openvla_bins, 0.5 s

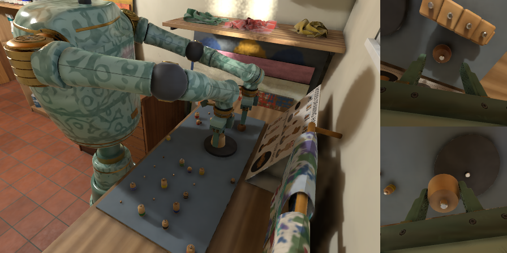R 112 52 857, -4 82 57, 47 -49 74, 53. L 249 -42 1006, -4 82 58, 28 -55 79, 63. Base. Camera 617, 4 -82 -58

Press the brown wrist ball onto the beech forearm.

129 123 135 128 130 127 100 128 128 128 128 128 128 146 128 128 128
